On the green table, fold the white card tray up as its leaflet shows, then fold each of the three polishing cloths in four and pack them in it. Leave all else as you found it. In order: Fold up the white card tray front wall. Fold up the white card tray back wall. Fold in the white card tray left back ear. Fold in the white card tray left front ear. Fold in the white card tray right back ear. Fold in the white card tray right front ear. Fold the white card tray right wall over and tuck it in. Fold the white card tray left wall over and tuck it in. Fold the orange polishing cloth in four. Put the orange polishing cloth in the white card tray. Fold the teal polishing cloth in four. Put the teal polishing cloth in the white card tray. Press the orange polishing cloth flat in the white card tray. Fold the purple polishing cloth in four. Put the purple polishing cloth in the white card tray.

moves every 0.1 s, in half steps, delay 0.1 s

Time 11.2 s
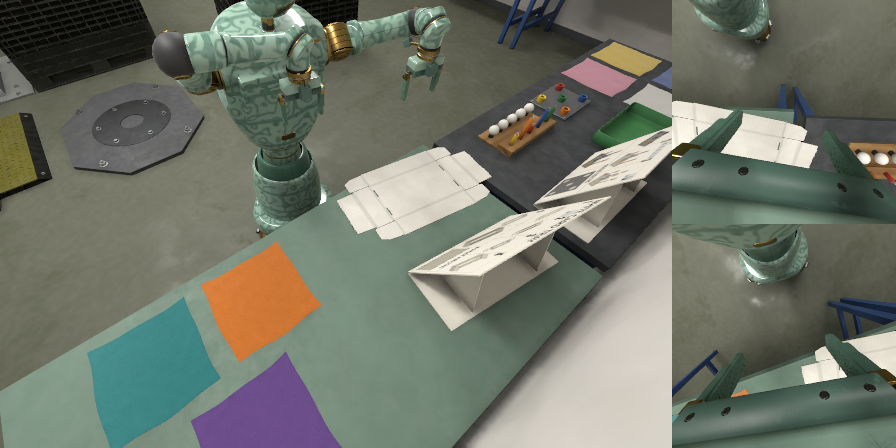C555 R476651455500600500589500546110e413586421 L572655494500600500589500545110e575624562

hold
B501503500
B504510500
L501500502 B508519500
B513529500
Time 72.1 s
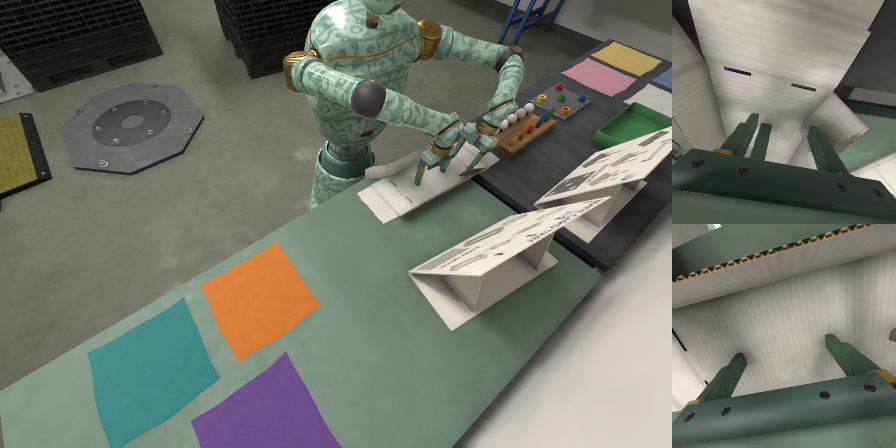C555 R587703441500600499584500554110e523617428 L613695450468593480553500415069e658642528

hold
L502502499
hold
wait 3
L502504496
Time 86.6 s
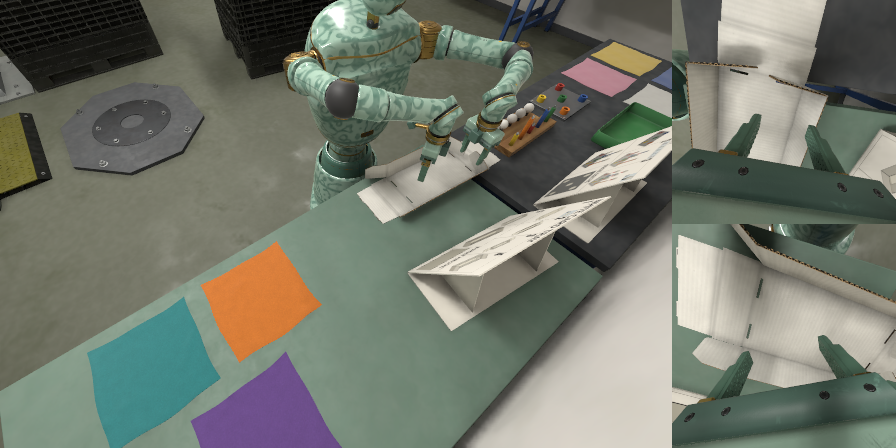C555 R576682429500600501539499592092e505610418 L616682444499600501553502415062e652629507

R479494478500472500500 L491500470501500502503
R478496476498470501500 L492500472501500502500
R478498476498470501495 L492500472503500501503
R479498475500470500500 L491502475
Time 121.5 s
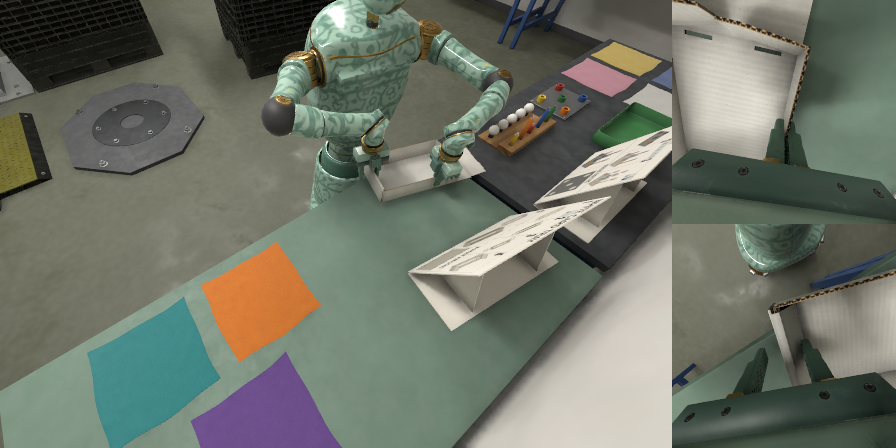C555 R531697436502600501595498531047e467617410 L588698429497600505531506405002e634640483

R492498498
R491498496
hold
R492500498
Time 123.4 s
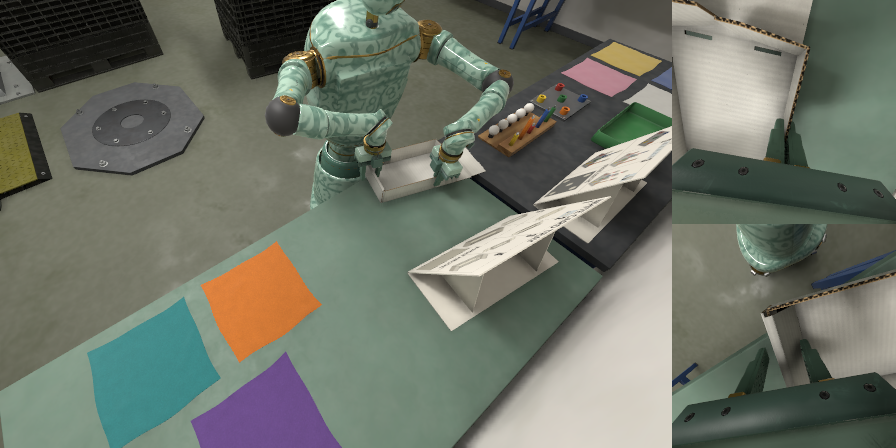C555 R532698436500600500595500531044e470617410 L588698429497600505531505405002e634640484

R507504496498498508500 L509522504501502497500
R507504496496496509500 L507522503
R506504494495496510500 L507522503501500497500
R508506495496496512500 L505522504
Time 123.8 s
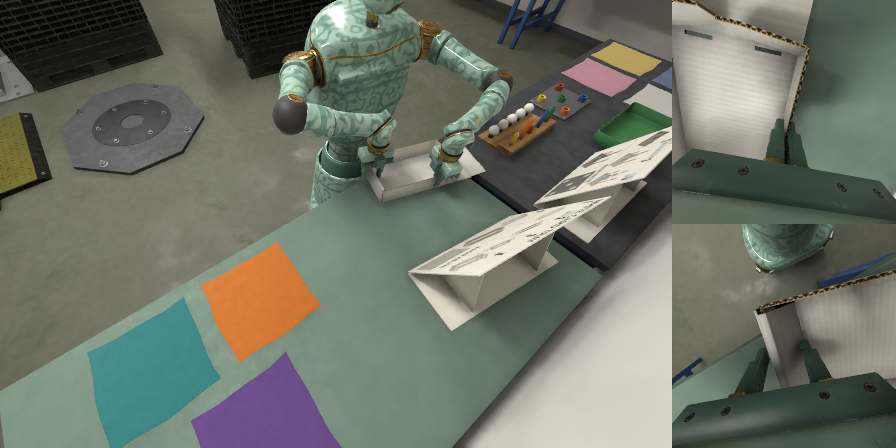C555 R533699436495600498594506533044e475616410 L588698429497600505531505405002e634640484

R508506495496498512497 L504522502502500499500
R507506496496500509497 L504522502502500499500
R504506495498500508500 L502522503
R504504495499500506500
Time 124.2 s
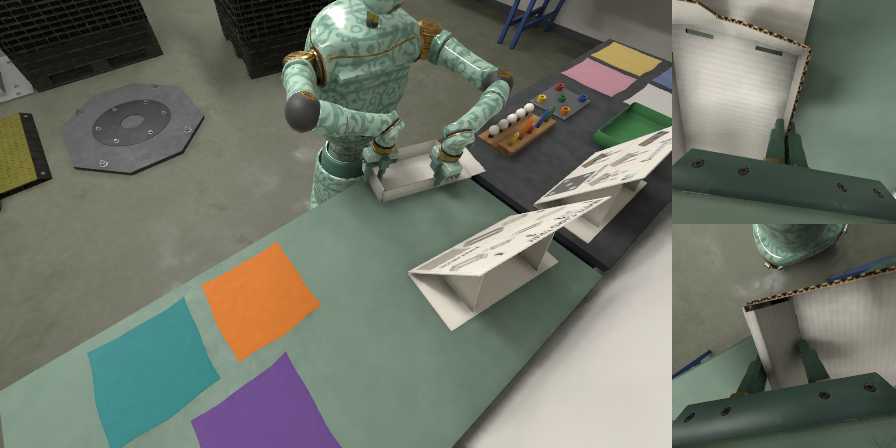C555 R535700435487599495593514534041e482614411 L588698429497600505533505406002e634640483

R502504496498500504500 L501522502502498499500
hold
hold
R502502499501500502493
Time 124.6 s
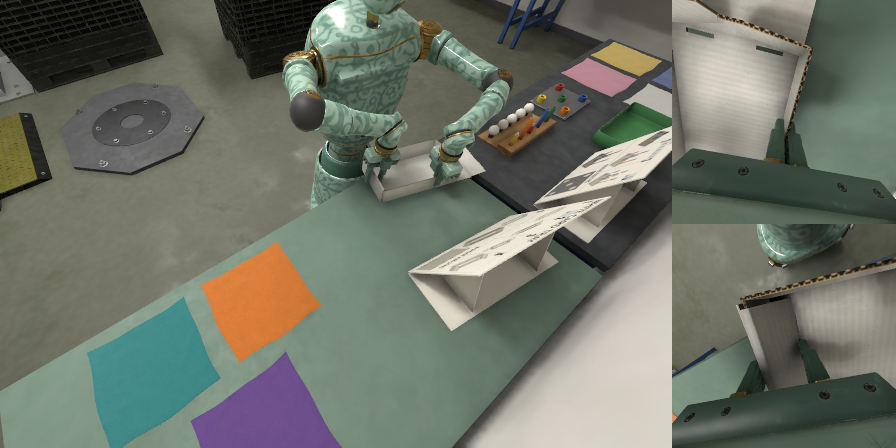C555 R535700434484598494592517534042e485614411 L588698429497600505533505406002e634640483

hold
R502500499500500500490
hold
hold
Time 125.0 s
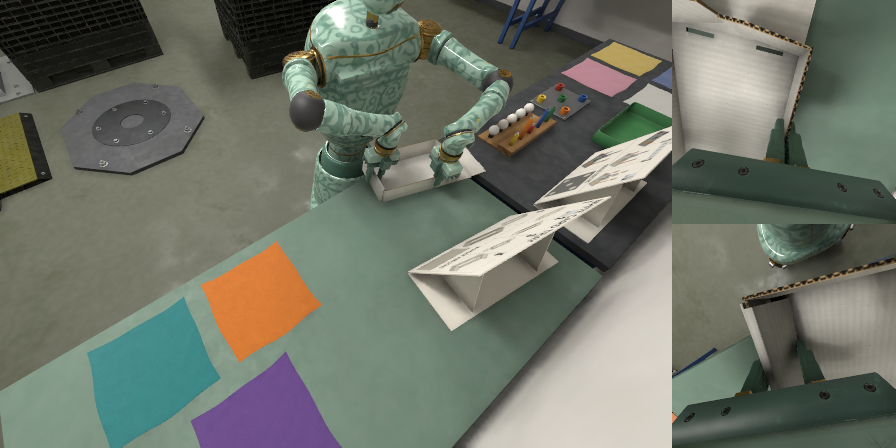C555 R535700434484598494592517534033e484614411 L588698429497600505533506406002e634640483

R503502498
R501502497499500503490
hold
R498502497498500504490
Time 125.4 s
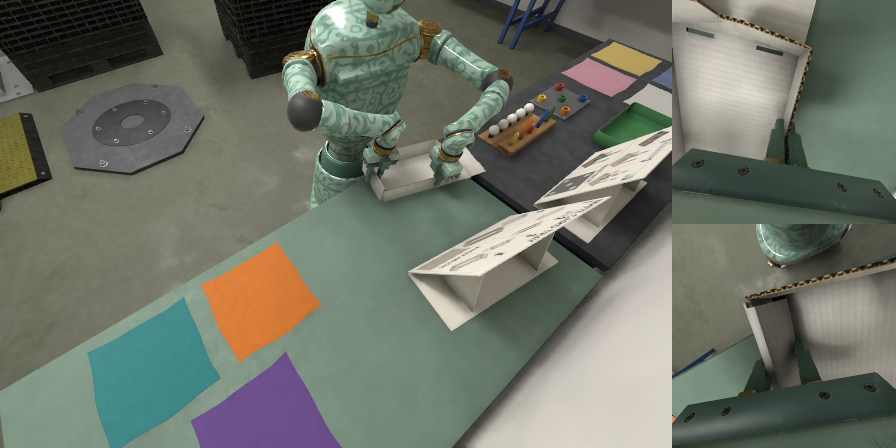C555 R534700434485599495593516534027e483614411 L588698429498600505533505406002e634640483

R498502497499500506490
R498502497499500506490
R498502497499500506490
R500502496499500506491
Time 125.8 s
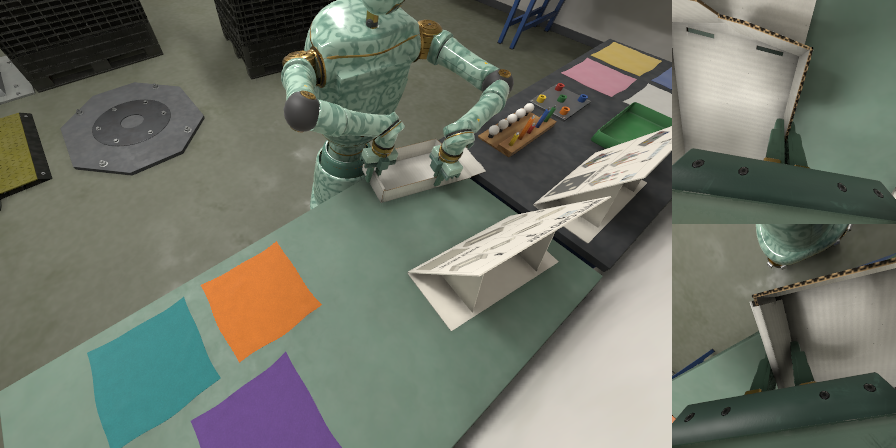C555 R533700434486599495593515534018e481614411 L588698429498600505533505406002e634640483

R501502497497500507492
R500502496497500507493
R498502497497500507493
hold
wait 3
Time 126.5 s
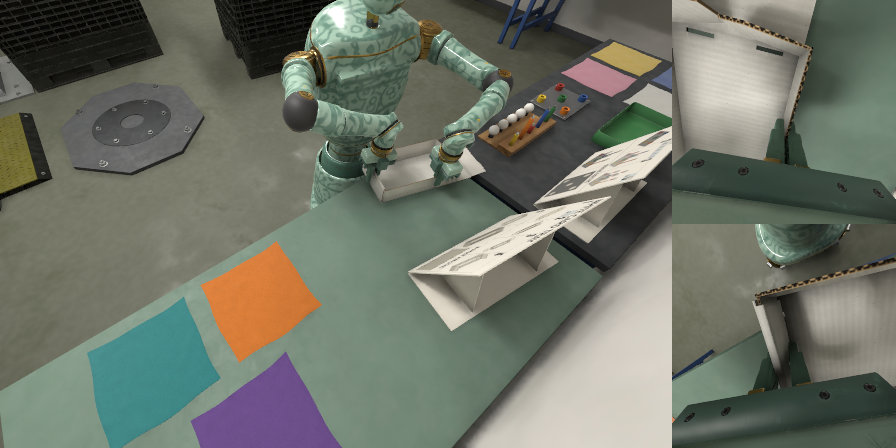C555 R533700434486599495593515534015e480614411 L588698429498600505533505406002e634640483

hold
R498506497
R498508497
R498512497
R498514497
R498518497
R498520497497500507500
R498522497
R498524497
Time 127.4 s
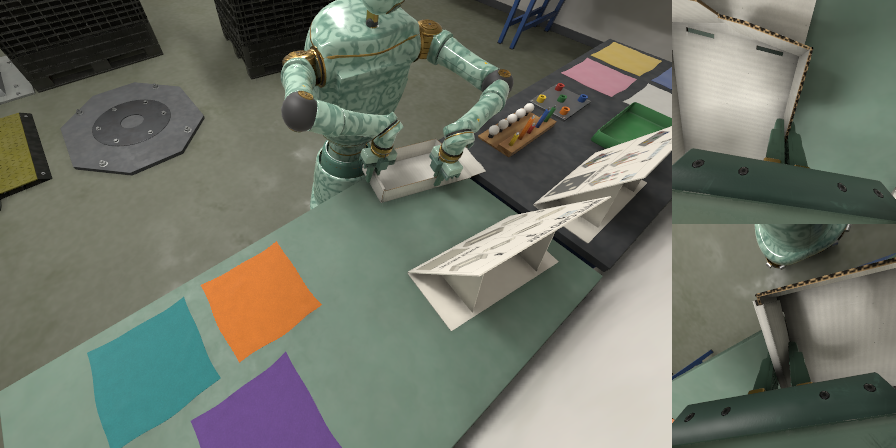C555 R533700434487599495593514534014e480614410 L588698429498600505533505406002e633640483

R497526495
R497526495
R497526495
hold
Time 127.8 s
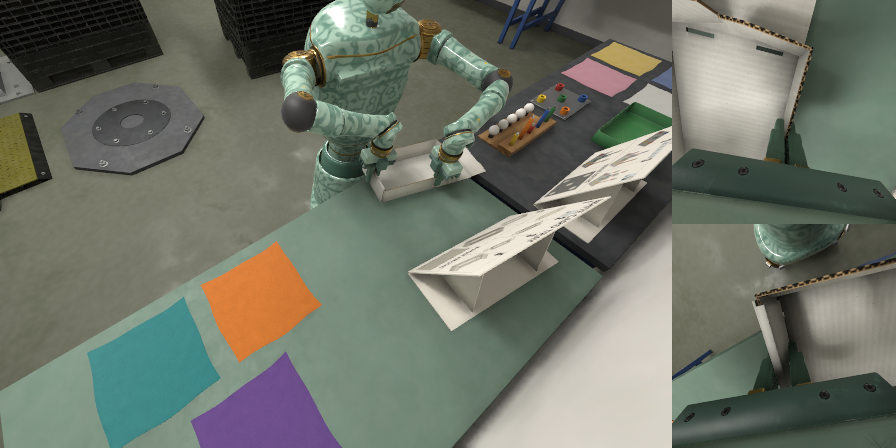C555 R533700434487599495593514534014e480615410 L588698429498600505533505406002e633640483

R498526497
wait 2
R498518497
R498510497498500508510
R498506497498500508508
R499498498498500508510
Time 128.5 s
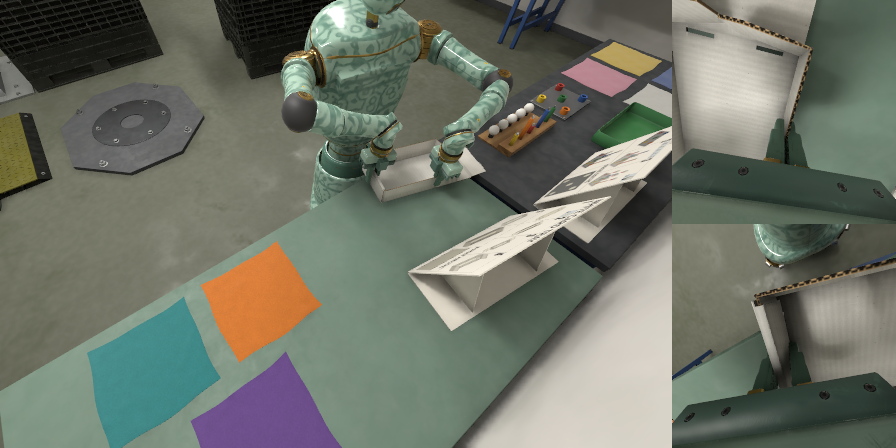C555 R533701434487599495593514534024e480615410 L588698429498600505533505406002e634640483

R500488500
R502490499
R502496499
R502500499
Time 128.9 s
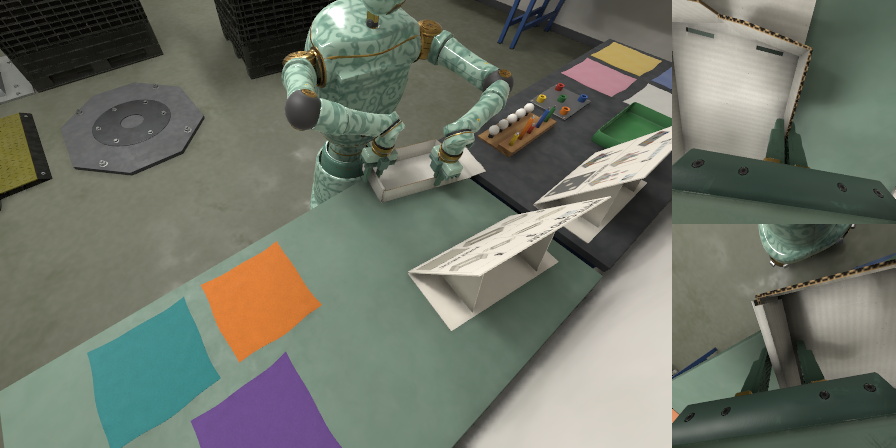C555 R533699434484598494593517534034e482613411 L588698429498600505533505406002e634640483

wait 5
R501502497
hold
hold
hold
R502498499501500497500
